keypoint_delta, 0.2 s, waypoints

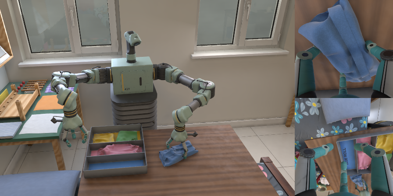R -370 759 997, 0 100 0, 56 0 83, 62, tips 0 -39 146, 33 19 147, -34 20 146. L 166 958 1150, 0 100 0, 47 0 -89, 95, tips 0 65 146, 42 -29 146, -42 -29 146. Base. Camera 973, -1 47 88, 100 2 0

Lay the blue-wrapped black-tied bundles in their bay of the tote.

R500500500503500504498500496t500500500i500500500m500500500 L500500500493500513507501486t500491500i501504500m499504500 B500500500
